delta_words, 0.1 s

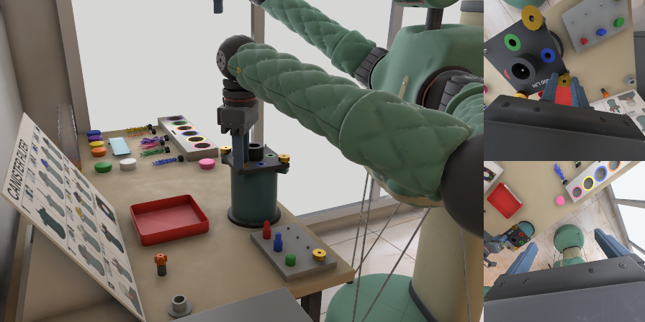R -63 22 1178, 0 100 0, -2 0 100, 110. L -5 314 797, 0 100 0, -29 0 -96, 25. Base. Camera 481, 0 37 93, 100 1 0

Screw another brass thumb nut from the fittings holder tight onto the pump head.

R right 0 L right 0 cw 13 open 10 B500500500
